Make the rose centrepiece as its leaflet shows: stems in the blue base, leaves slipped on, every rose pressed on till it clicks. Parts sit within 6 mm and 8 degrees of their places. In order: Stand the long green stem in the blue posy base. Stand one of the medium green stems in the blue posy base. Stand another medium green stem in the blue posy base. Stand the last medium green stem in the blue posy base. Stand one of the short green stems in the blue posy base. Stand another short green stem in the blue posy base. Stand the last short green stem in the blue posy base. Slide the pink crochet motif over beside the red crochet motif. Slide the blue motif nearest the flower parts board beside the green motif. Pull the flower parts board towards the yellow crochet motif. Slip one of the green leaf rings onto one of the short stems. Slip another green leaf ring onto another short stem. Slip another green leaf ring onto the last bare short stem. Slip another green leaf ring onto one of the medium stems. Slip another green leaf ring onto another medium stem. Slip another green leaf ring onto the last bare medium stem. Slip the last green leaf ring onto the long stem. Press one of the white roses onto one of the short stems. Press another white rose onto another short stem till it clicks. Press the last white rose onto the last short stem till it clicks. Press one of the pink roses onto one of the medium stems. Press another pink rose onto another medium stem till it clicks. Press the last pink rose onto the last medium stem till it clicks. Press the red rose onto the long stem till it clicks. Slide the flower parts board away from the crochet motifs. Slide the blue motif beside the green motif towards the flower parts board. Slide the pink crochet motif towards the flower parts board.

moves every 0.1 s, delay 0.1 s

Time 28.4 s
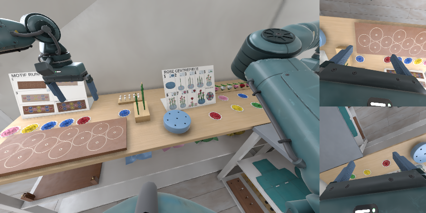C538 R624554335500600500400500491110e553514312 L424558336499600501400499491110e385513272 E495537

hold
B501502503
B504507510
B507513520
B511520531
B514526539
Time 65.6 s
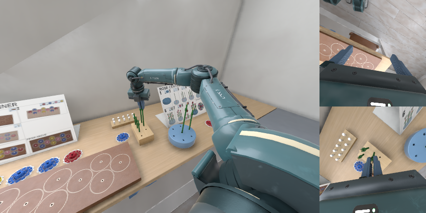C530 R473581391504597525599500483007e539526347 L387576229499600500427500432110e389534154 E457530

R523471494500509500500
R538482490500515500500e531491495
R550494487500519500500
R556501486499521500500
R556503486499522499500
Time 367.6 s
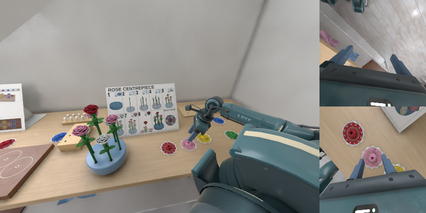C530 R540606355468594508525500597050e611559298 L387576229499600500427500432110e389533154 E457530

hold
R500500499
hold
R500500500
hold
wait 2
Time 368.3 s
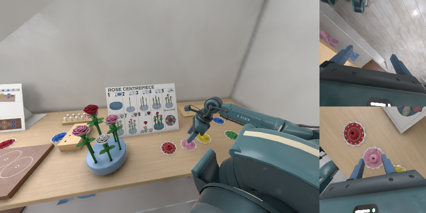C530 R539606354467594508525501597050e610559298 L387576229499600500427500432110e389533154 E457530

R500503499
R500507499
R500512499
R500516499
R499517500e500502500
R500516500e500504499
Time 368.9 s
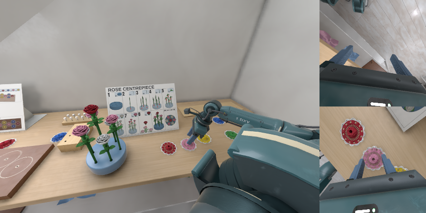C530 R539612354468594508525501597050e611559298 L387576229499600500427500432110e389533154 E457530

R500513500
R500509500
R500506500
hold
R500501500
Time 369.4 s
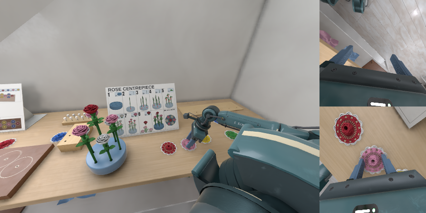C530 R539618354467594508525501597050e610559298 L387576229499600500427500432110e389533154 E457530

R500500500500500500465
hold
hold
hold
hold
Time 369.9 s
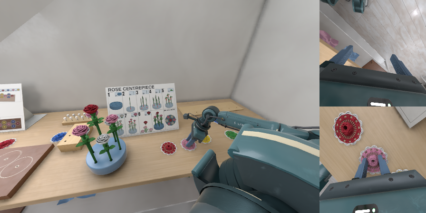C530 R539618354467594508525501597031e610559298 L387576229499600500427500432110e389533154 E457530

hold
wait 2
R501498507
R502495516
R504495528
R506496537
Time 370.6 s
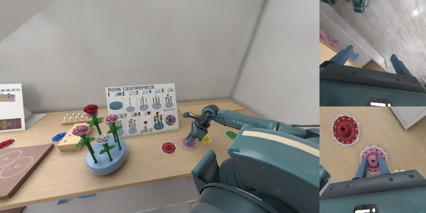C530 R539616358467594507524501597030e609557302 L387576229499600500427500432110e389533154 E457530

R509497542e490495523
R512498543501500500500e489496522
R516499543
R518500542
R520501541
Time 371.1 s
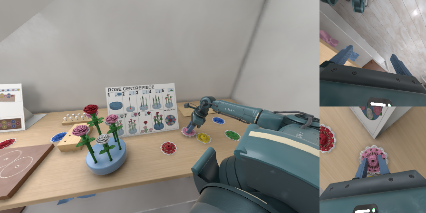C530 R545615379467594508524501597030e604555313 L387576229499600500427500432110e389533154 E457530

R520502539
R518503533
R514503527
R510503519
R507504513
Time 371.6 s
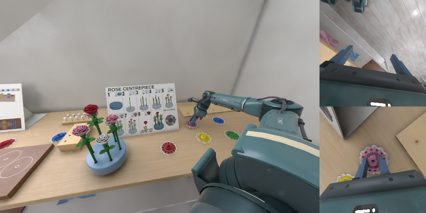C530 R555617399467594508524500597030e594547326 L387576229499600500427500432110e389533154 E457530

R504503508
R502502504
hold
R500501500
hold
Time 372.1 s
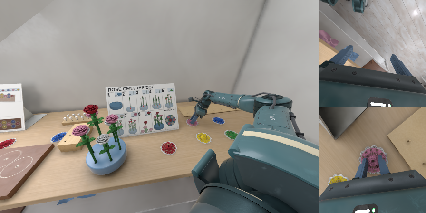C530 R556618402468594508524500597030e592546328 L387576229499600500427500432110e389533154 E457530

hold
R500500500500500500510
R500500500500500500507
hold
hold
R500497500500500500510
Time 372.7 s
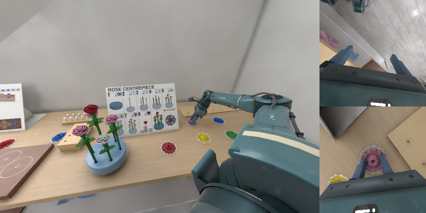C530 R556618402468594508524500597040e592546328 L387576229499600500427500432110e389533154 E457530

R500491500
R500482500
R500473500
R503465499500500500514
R508459498
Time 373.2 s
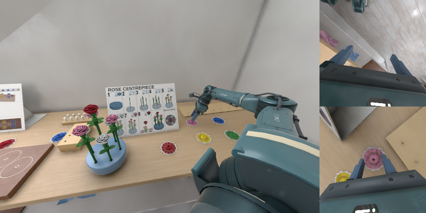C530 R557609402468594508524500597054e594547326 L387576229499600500427500432110e389533154 E457530

R516463496500500500511
R525476494
R529490493
R525497493
R519500495
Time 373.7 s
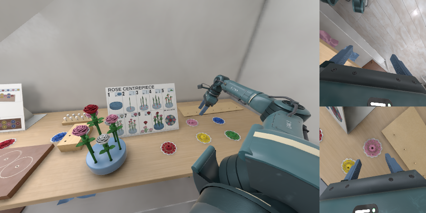C530 R568595399467594508524500597070e598549322 L387576229499600500427500432110e389533154 E457530

R513501497
R508502498
R505501499
R503500499
hold
